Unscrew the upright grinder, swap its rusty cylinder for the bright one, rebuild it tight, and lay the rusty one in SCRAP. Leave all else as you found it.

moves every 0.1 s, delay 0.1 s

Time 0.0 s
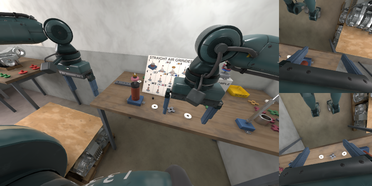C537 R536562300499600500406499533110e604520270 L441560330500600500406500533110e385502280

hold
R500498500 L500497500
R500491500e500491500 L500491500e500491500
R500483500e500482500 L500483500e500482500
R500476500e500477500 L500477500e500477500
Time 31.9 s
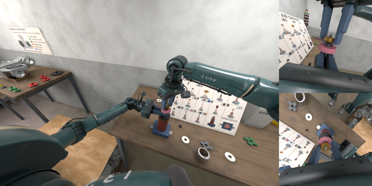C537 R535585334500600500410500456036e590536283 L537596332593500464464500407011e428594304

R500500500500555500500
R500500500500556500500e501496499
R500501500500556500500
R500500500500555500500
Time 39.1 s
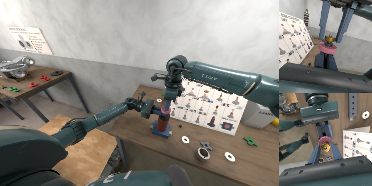C537 R535585334500600500541500591035e589534283 L537597332593500464464500407011e428594304

R500500500500555500500
R500500500500555500500
R500500500500555500500
R500500500500555499500
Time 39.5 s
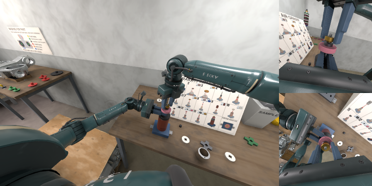C537 R535585334500600500595500532035e589531283 L537596332593500464464500407011e428594304

R500500500500555499500
R500500500500555500500
R500500500500555500500
R500500500500555500500
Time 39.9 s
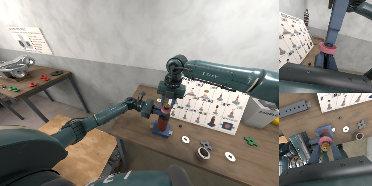C537 R535585334500600500588500453035e589530283 L537596332593500464464500407011e428594304

R500500500500555500500
R500500500500556499500
R500500500500555499500
R499500500500555500500
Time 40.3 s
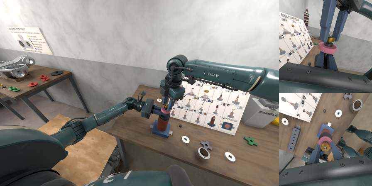C537 R535585334500600500525500403035e589528282 L537596332593500464464500407011e427594304

R500500500500551500500
R500500500500532500500
R500500500500511500500
hold
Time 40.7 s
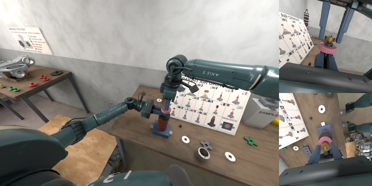C537 R535585334500600500459500409035e589527282 L537596332593500464464500407011e428594304

hold
R500500500500477500466
R500500500500454500500
R500500500500446500500
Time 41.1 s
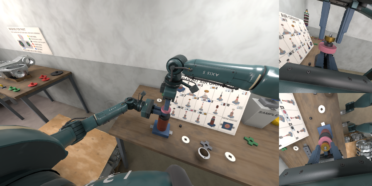C537 R535585334500600500469500405034e589527282 L537596332593500464464500407011e428594304

R500500500500445500500
R500500500500444501500
R500500500499444501500
R500500500500445500500
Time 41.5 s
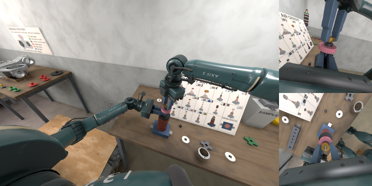C537 R535585334500600500549500413027e589529282 L537596332593500464464500407011e428594304

R500500500500445500500
R500500500500445500500
R500500500500445500500
R500500500500444500500
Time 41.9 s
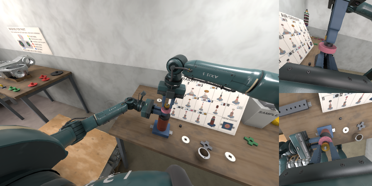C537 R535585334500600500597500475027e589531283 L537596332593500464464500407011e428594304

R500500500500444500500
R500500500500445500500
R500500500499446500500
R500500500499445500500
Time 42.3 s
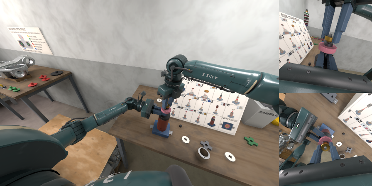C537 R535585334500600500583500555027e589532283 L537596332593500464464500407011e428594304

R500500500500444501500
R500500500500445501500
R500500500500446500500
R499500500499445500500
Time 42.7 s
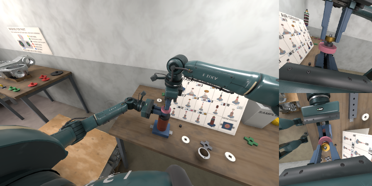C537 R535585334500600500517500599027e590534283 L537596332593500464464500407011e427594304

R500500500499444500500
R500500500500444500500
R500500500500444500500
R500500500499445500500
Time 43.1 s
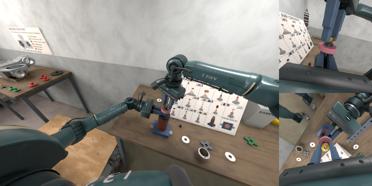C537 R535585334500600500439500579027e590535283 L537596332593500464464500407011e428594304

R500500500499445500500
R500500500500445500500
R500500500500445500500
R500500500500445500500
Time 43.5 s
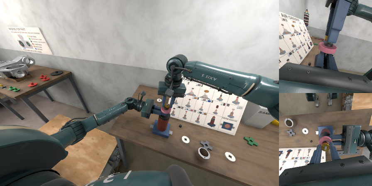C537 R535585334500600500400500509027e590535283 L537596332593500464464500407011e428594304

R500499500500452500510
R500500500500491500508
R500500500500531500500
R500500500500551500500e500496500
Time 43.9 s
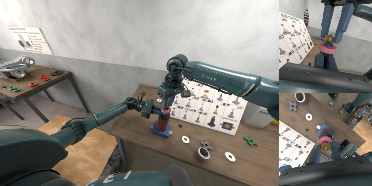C537 R535585334500600500410500456035e590536283 L537596332593500464464500407011e428594304

R500499500500555500500
R500500500500555500500
R500501500500555500500
R500500500500556500500
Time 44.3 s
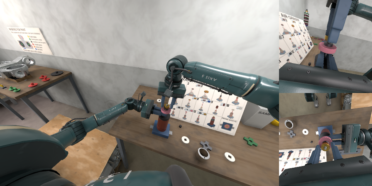C537 R535585334500600500405500533035e590535283 L537597332593500464464500407011e428594304

R500500500500555500500
R500500500500554500500
R500500500500555500500
R500500500500556500500e499495500
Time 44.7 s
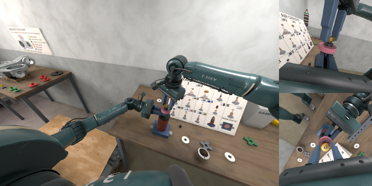C537 R535585334500600500459500591035e590535283 L537597332593500464464500407011e428594304

R500500500500555500500
R500500500500555500500
R500500500500555500500
R500500500500555500500
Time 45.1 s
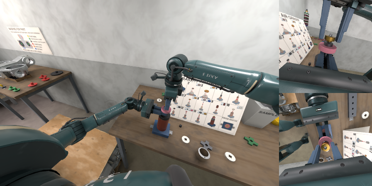C537 R535584334500600500540500591035e589532283 L537596332593500464464500407011e427594304

R500500500500555500500
R500500500500555500500
R500500500500555499500
R500500500500555499500
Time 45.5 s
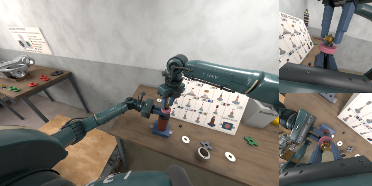C537 R535584334500600500595500533035e590532283 L537596332593500464464500407011e428594304

R500500500500555500500
R500500500500555500500
R500500500500555500500
R500500500500555500500
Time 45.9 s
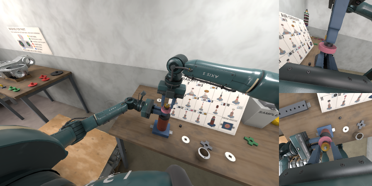C537 R535584334500600500589500454035e589530283 L537596332593500464464500407011e427594304

R500500500500555500500
R500500500500555499500
R500500500500555499500e498492500
R500500500500555500500
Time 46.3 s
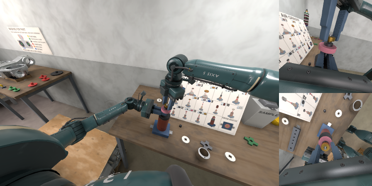C537 R535584334500600500526500403035e589529282 L537596332593500464464500407011e427594304

R500500500500551500500
R500501500500532500500
R499500501500511500500
hold
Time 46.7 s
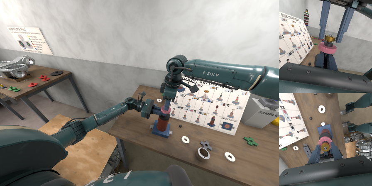C537 R535585334500600500459500409035e589527282 L537596332593500464464500407011e428594304

R500500500500500500500
hold
R500500500500496500466
R500500500500477500500
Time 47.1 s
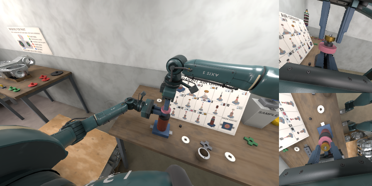C537 R535585334500600500458500409035e589527282 L537596332593500464464500407011e428594304

R500500500500457500500
R500500500500447500500
R500500500500445500500
R500500500500445501500
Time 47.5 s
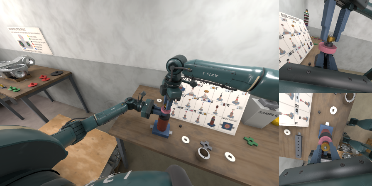C537 R535585334500600500520500402027e589528283 L537596332593500464464500407011e428594304

R500500500500446501500
R500500500500445500500
R500499500500444500500
R500499500500445500500
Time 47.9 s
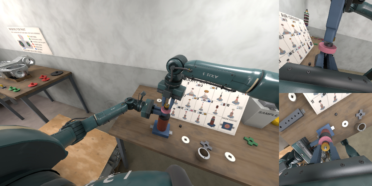C537 R535585334500600500585500448027e589530283 L537596332593500464464500407011e428594304

R500499500500445500500
R500499500499445500500
R500499500499445500500
R500499500500445500500
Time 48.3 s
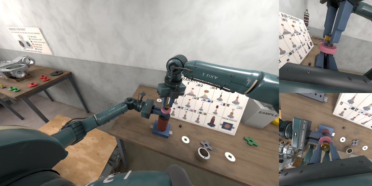C537 R535585334500600500596500527027e589532283 L537596332593499464464500407011e428594304

R500499500500445501500
R500499500500444500500
R500499500500445500500
R499499500500445500500
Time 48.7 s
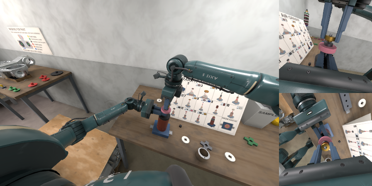C537 R535585334500600500546500589027e590533283 L537596332593500464464500407011e428594304

R500499500499445500500
R499499500499445500500
R500499500500444500500
R500499500500445500500
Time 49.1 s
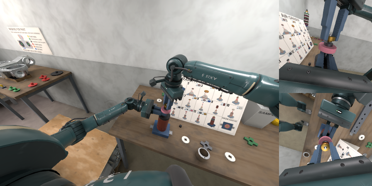C537 R535585334500600500466500594027e589534283 L537596332593499464464500407011e428594304

R500499500500445500500
R500499500500444500500
R500499500500445500500
R500499500500445500500
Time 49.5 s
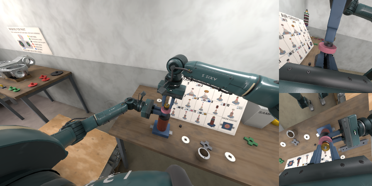C537 R535585334500600500408500539027e590535283 L537596332593500464464500407011e428594304

R500499500500445500500
R500499500500445500500
R500499500500453500510
R500499500500490500508
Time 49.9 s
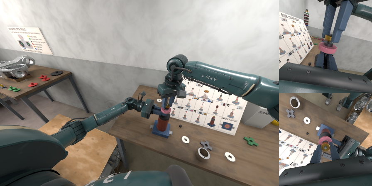C537 R535585334500600500408500461027e590536283 L537596332593500464464500407011e428594304

R500500500500531500500
R500500500500551499500
R500500500499555500500
R500500500500556500500
